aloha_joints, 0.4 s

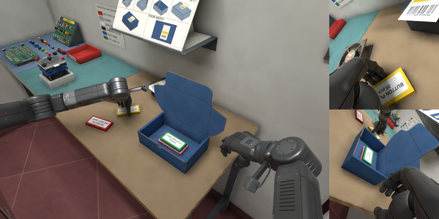R joints 85 56 -83 71 129 -59 -77, 581 -286 118, 22 16 -96, 22 95 21, 30, tips 15 25 124, 21 69 125, 4 70 125, -13 69 122, -28 72 109. L joints 61 27 -56 78 20 -98 86, 609 252 16, 0 0 -100, -61 -79 -1, 58, tips 15 -10 124, 21 -83 125, 4 -83 125, -13 -83 121, -27 -82 111. Torso joints 252. Base. Camera 167 -395 643, 56 52 -64, 66 -75 -3
[1.069, 0.472, -0.981, 1.364, 0.347, -1.715, 1.510, 0.60, 0.015, -0.010, 0.124, 0.021, -0.083, 0.125, 0.004, -0.083, 0.125, -0.013, -0.083, 0.121, -0.027, -0.082, 0.111, 1.490, 0.970, -1.451, 1.247, 2.251, -1.034, -1.342, 0.31, 0.015, 0.025, 0.124, 0.021, 0.069, 0.125, 0.004, 0.070, 0.125, -0.013, 0.069, 0.122, -0.028, 0.072, 0.109, 0.252, 0.000, 0.000, 0.000]

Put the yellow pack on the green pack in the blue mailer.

[1.069, 0.472, -0.981, 1.364, 0.347, -1.715, 1.510, 0.39, 0.015, -0.011, 0.124, 0.022, -0.080, 0.125, 0.004, -0.079, 0.125, -0.013, -0.075, 0.122, -0.028, -0.090, 0.109, 1.490, 0.970, -1.451, 1.247, 2.251, -1.034, -1.342, 0.31, 0.015, 0.025, 0.124, 0.021, 0.070, 0.126, 0.004, 0.070, 0.125, -0.013, 0.069, 0.122, -0.028, 0.072, 0.109, 0.252, 0.000, 0.000, 0.000]
